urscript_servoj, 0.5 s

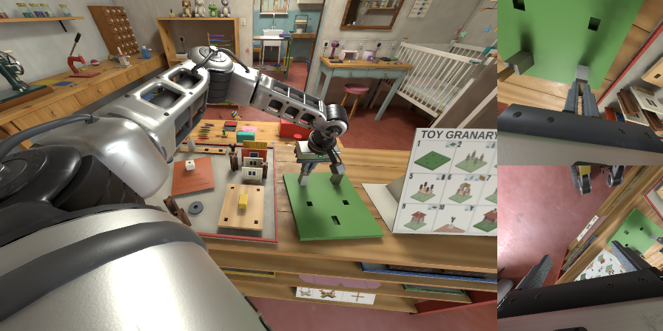R joints 152 47 -119 108 -47 98 -127, 343 -212 385, 0 0 -100, 0 100 0, 110. L joints 98 31 -114 87 -95 73 -77, 525 190 88, 16 16 -97, -72 70 -1, 8. Torso joints 382. Base. Head 43 43. Camera 100 57 480, 53 50 -68, 69 -73 0
servoj([2.6450, 0.8252, -2.0720, 1.8796, -0.8265, 1.7115, -2.2176]) # right
rq_move(0) # right
servoj([1.7149, 0.5497, -1.9971, 1.5236, -1.6578, 1.2658, -1.3453]) # left
rq_move(237) # left
set_torso([0.382])
set_base([0.000, 0.000, 0.0000])
set_head([0.7556, 0.7496])

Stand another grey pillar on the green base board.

servoj([1.7137, 0.5490, -1.9983, 1.5261, -1.6596, 1.2641, -1.3412]) # left
rq_move(202) # left
set_head([0.7546, 0.7496])
